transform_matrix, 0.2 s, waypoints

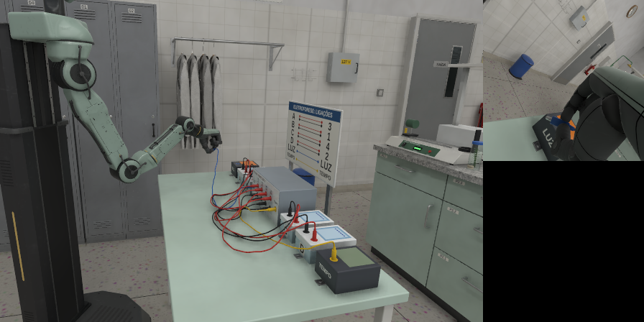R 421 578 147, 29 32 -90, 34 85 41, 0, tips 23 43 128, 25 66 130, 8 54 76, -13 52 68. Base. Camera 874 -1022 528, -18 95 -25, 98 20 3
matrix: -0.895 0.342 0.286 0.421 0.425 0.846 0.321 0.578 -0.133 0.409 -0.903 0.147; gripper: 0.000; thumb: 0.023 0.043 0.128; index: 0.025 0.066 0.130; middle: 0.008 0.054 0.076; ring: -0.013 0.052 0.068
base: 0.000 0.000 0.000

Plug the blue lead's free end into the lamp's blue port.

matrix: -0.904 0.151 0.400 0.441 0.303 0.886 0.351 0.591 -0.301 0.438 -0.847 0.149; thumb: 0.025 0.057 0.121; index: 0.028 0.052 0.122; middle: 0.008 0.053 0.077; ring: -0.013 0.051 0.068
